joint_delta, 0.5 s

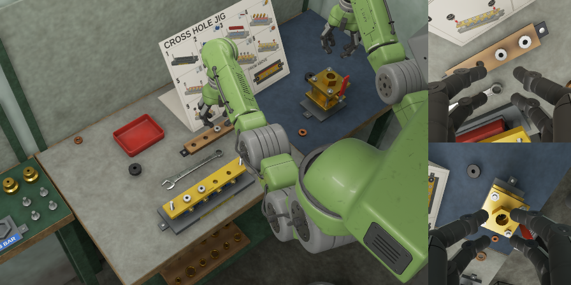R joints 22 9 82 28 108 162 -122, 530 -377 224, 0 0 -100, -88 -47 0, 24, tips 18 -20 146, 18 20 147, -18 20 146, -18 -20 147. L joints -20 32 42 25 137 123 -143, 615 3 98, 0 1 -100, -50 -86 0, 30, tips 19 23 147, 18 -23 146, -18 -23 146, -18 23 147. Torso joints 770. Base. Camera -112 603 1210, 47 -38 -79, -62 -79 1

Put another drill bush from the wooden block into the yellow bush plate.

R501499500500500500500499i500500500m500500500r500500500 L500516424510545423544499t500501500i500500500m500500500r500500500 B500500500
